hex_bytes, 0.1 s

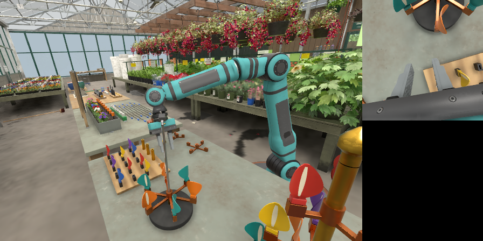R -80 358 625, 17 93 -32, -88 0 -47, 34. Base. Camera 509, -2 35 94, 100 5 0

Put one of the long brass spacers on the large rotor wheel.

6D38577A57B88E7875AFF800800800
